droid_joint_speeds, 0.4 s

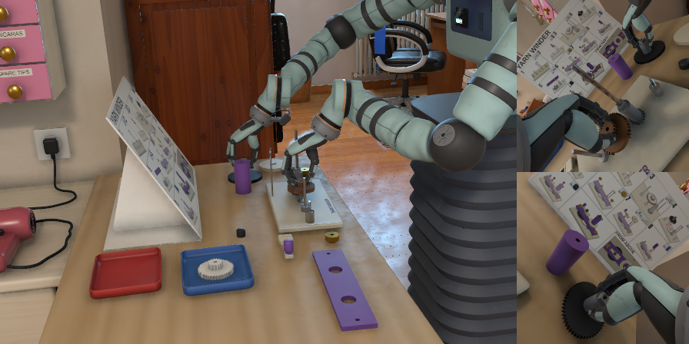R joints 49 49 -68 87 45 -57 80, 543 -228 36, 0 0 -100, 100 3 0, 17, tips 13 23 104, 21 53 106, 5 52 105. L joints 37 15 -55 98 34 -99 91, 438 -11 64, 0 0 -100, -99 11 0, 14, tips 12 -25 104, 21 -51 105, 5 -52 105. Torso joints 311. Base. Camera 646 1211 529, -9 -94 -34, -99 11 -6

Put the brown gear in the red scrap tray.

[0.01, 0.01, 0.00, 0.01, 0.02, -0.01, 0.00, 0.58, -0.001, -0.024, 0.000, 0.000, 0.029, 0.000, 0.000, 0.028, 0.000, 0.05, 0.02, 0.18, 0.24, 0.27, -0.38, 0.03, 1.00, 0.001, 0.011, 0.006, 0.000, -0.003, 0.003, 0.002, -0.007, 0.004, 0.000, 0.000, 0.000, 0.000]
